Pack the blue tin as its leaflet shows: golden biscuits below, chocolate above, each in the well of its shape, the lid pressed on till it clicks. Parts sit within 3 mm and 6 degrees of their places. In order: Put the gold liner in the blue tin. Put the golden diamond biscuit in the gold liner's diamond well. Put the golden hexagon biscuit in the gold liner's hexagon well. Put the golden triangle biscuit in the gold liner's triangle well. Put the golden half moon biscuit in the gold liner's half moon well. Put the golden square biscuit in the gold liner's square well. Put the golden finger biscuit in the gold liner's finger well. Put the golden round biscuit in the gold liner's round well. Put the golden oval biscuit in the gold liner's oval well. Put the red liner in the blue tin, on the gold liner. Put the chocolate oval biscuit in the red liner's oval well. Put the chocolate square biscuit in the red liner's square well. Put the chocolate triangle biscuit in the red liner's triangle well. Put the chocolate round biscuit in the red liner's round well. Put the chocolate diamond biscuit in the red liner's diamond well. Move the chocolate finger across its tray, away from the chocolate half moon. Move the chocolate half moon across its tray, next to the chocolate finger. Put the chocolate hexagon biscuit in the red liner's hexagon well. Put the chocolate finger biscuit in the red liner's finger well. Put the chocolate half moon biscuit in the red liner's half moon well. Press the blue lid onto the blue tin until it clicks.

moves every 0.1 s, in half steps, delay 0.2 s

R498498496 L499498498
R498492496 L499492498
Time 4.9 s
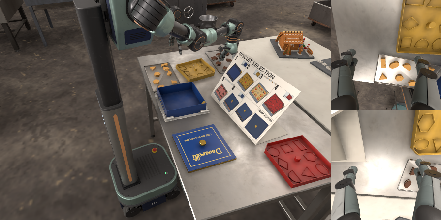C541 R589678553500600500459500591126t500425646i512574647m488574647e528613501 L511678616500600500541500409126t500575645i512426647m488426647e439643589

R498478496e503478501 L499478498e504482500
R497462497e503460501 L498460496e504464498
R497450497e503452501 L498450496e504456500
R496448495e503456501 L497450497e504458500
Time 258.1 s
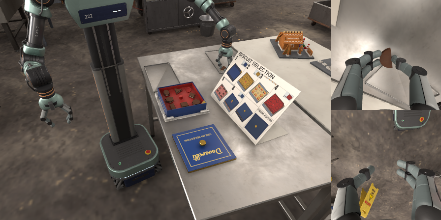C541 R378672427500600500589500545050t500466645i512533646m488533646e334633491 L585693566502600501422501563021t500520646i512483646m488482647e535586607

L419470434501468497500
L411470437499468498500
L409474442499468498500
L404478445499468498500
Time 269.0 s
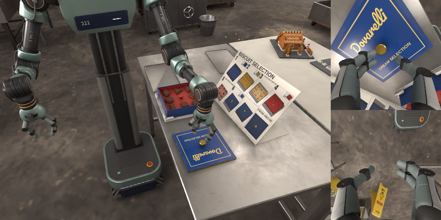C541 R367672411500600500595500530050t500466645i512533646m488533646e333633481 L535692422499600501416499554042t500530645i512471647m488472647e505627495

hold
L501498502500500500500
L501498502
hold
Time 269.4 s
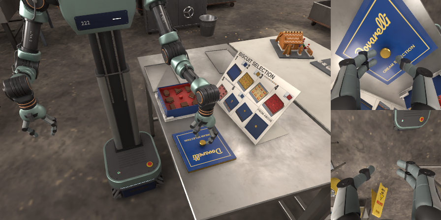C541 R367672411500600500595500530050t500466645i512533646m488533646e333633481 L536693419500600500417500556042t500530645i512471647m488472647e505626493

L499502503
L501516502
L502532499
L502534499
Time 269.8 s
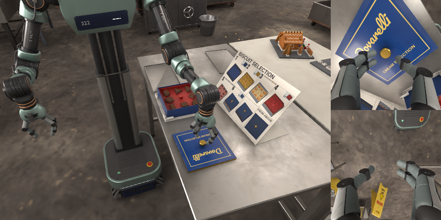C541 R367672411500600500595500530050t500466645i512533646m488533646e333633481 L536693419500600500417500556042t500530645i512471647m488472647e505626493

L500528500
L499518503
L500510504t500496500i500505500m500505500
Lt500488500i500512500m500512500
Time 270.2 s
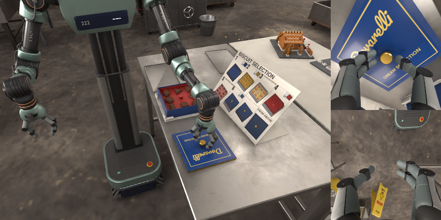C541 R367672411500600500595500530050t500466645i512533646m488533646e333633481 L536700419500600500417500556042t500530645i512471647m488472647e505624490

L501500502t500488500i500513500m500512500
Lt500499500i500502500m500502500
Lt500498499i500501499m500502499
Lt500494497i500503498m500504498
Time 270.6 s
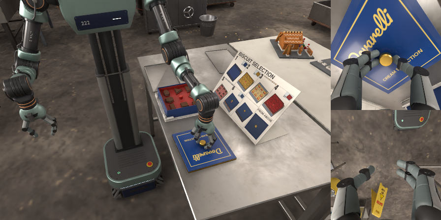C541 R367672411500600500595500530050t500466645i512533646m488533646e333633481 L536702419500600500417500556025t500522646i512480647m488480647e505624490

Lt500490497i500507498m500507498
Lm500507498
L499496503t500493498
L499492503
L499486503
